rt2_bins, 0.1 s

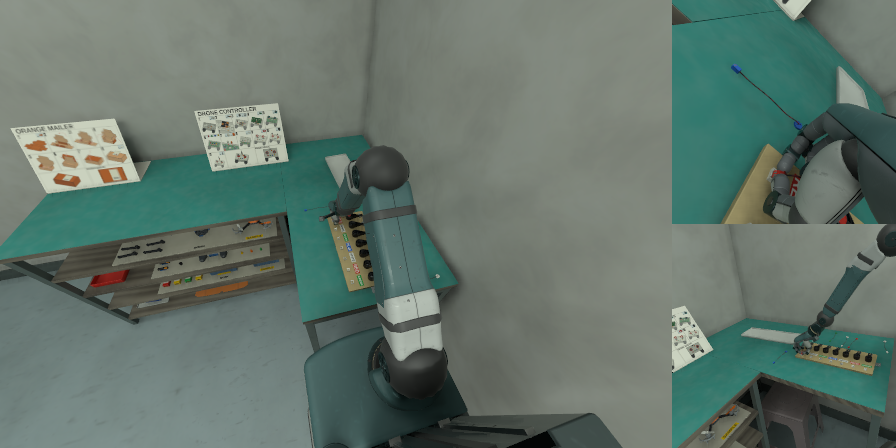R 658 -3 11, 2 1 -100, 100 -4 2, 0, tips 17 36 106, 20 54 108, 6 45 66. Base. Head -14 49. Camera 15 154 746, 64 -16 -75, -25 -97 0

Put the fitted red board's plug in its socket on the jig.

0 128 129 128 129 128 128 255 128 128 128 128 128 128 128 128 128 128 128 128 128 128
